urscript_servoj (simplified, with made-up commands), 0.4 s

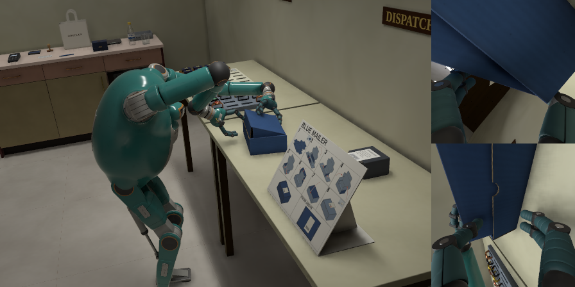R joints 125 24 -113 130 31 -83 -44, 436 47 78, 80 22 -55, -54 -15 -83, 64, tips 0 -43 145, 12 38 147, -12 37 147. L joints 71 41 -37 53 132 -79 -138, 594 83 96, -9 -95 -29, 80 10 -59, 99, tips 0 58 145, 12 -57 147, -12 -57 147. Torso joints 449. Base. Camera 364 -1896 879, -2 91 -41, 100 -2 -9
right: servoj([2.1899, 0.4268, -1.9753, 2.2616, 0.5437, -1.4520, -0.7617])
right: rq_move(126)
right: set_thumb([0.000, -0.043, 0.145])
right: set_index([0.012, 0.038, 0.147])
right: set_middle([-0.012, 0.037, 0.147])
left: servoj([1.2326, 0.7153, -0.6537, 0.9267, 2.3002, -1.3746, -2.4080])
left: rq_move(56)
left: set_thumb([0.000, 0.058, 0.145])
left: set_index([0.012, -0.057, 0.147])
left: set_middle([-0.012, -0.057, 0.147])
set_torso([0.449])
set_base([0.000, 0.000, 0.0000])

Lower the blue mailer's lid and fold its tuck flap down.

right: servoj([2.2701, 0.4869, -1.8130, 2.2674, 0.9033, -1.3551, -0.8753])
right: rq_move(131)
right: set_thumb([0.000, -0.040, 0.145])
left: servoj([1.1975, 0.7375, -0.6598, 0.9836, 2.2802, -1.3381, -2.6105])
left: rq_move(59)
left: set_middle([-0.012, -0.056, 0.147])
set_base([0.000, 0.000, 0.0002])
